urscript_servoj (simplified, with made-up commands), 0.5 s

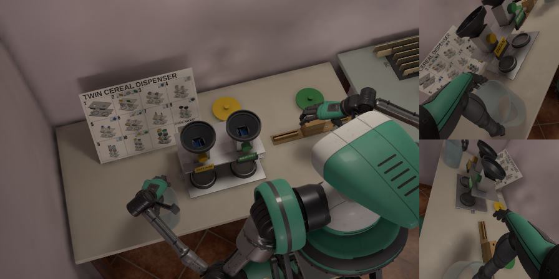R joints 34 58 -37 131 68 -70 0, 380 -117 971, -2 0 -100, 56 83 -1, 96, tips 15 -30 113, 22 123 113, 4 124 115, -13 124 110, -29 118 91. L joints -15 29 50 111 69 -95 -52, 305 489 910, -1 0 -100, -86 51 1, 96, tips 15 15 121, 21 -107 124, 4 -106 125, -13 -102 122, -28 -98 106. Torso joints 302. Base. Camera -394 487 2464, 49 -12 -86, -28 -96 -2
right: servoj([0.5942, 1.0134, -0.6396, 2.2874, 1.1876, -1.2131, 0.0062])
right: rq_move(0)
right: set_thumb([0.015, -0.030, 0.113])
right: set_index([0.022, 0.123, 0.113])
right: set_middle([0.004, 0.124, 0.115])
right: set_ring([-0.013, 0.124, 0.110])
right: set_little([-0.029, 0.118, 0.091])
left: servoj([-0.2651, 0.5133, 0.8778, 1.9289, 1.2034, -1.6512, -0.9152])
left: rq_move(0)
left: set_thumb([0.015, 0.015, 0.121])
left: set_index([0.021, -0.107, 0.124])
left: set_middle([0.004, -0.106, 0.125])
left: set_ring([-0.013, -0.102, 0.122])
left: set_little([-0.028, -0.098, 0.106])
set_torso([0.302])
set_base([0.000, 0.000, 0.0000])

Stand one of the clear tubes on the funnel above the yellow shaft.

right: servoj([0.5916, 1.0140, -0.6407, 2.2867, 1.1861, -1.2106, 0.0051])
right: set_ring([-0.013, 0.123, 0.110])
right: set_little([-0.029, 0.120, 0.090])
left: servoj([-0.2548, 0.6838, 0.9377, 2.0304, 1.3452, -1.7343, -0.6871])
left: rq_move(11)
left: set_thumb([0.014, -0.001, 0.124])
left: set_index([0.020, -0.093, 0.127])
left: set_middle([0.004, -0.099, 0.126])
left: set_ring([-0.012, -0.099, 0.122])
left: set_little([-0.028, -0.100, 0.105])
set_torso([0.303])
set_base([0.000, 0.000, -0.0002])
